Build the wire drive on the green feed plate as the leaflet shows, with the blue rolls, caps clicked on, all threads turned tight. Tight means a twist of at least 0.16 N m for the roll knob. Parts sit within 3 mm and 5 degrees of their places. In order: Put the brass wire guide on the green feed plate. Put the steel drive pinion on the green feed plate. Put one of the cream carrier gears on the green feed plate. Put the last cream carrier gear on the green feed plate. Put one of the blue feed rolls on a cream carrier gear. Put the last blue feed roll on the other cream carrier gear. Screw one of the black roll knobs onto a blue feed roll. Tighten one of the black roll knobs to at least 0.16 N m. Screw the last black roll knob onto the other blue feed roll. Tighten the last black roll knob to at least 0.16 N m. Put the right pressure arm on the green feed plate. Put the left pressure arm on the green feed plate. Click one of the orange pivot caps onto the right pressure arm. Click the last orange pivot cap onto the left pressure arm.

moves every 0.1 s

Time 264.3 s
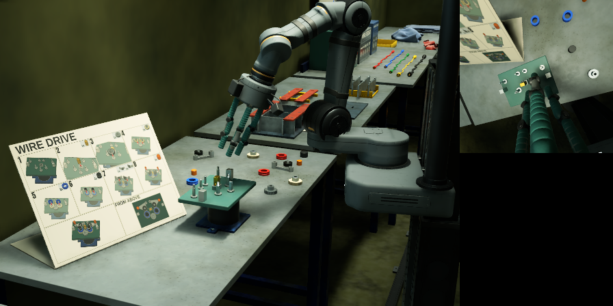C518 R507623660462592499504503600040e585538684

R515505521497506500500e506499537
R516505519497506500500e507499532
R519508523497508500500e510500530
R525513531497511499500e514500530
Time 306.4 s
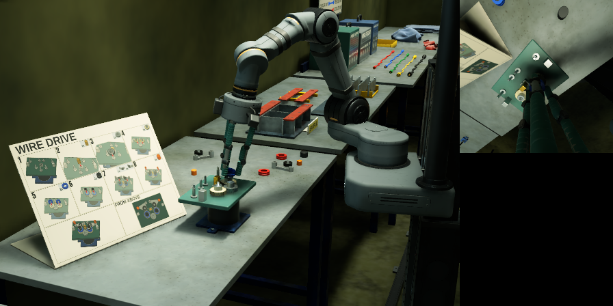C518 R505635652481598496543512589036e565545688

hold
hold
R500501500
R501503500
R502505500500500501500
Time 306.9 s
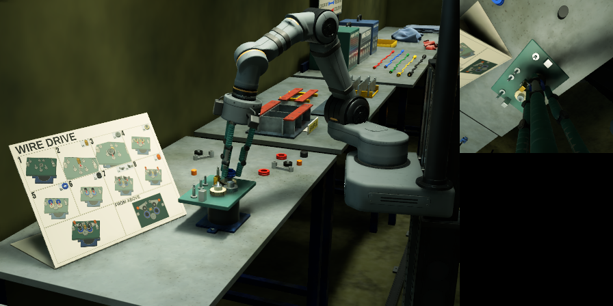C518 R505636652482598496543512589036e565545688

R501505500
R500503500
R499502500
R499502500500500498500
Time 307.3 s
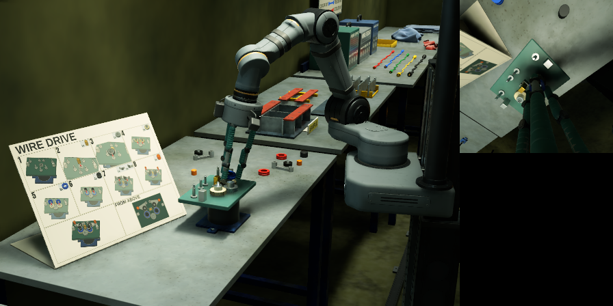C518 R505637652481598496543512589036e565545688

R498501500501500495500
R497501500502500492500
R497501499502500491500
R498501499502500492500
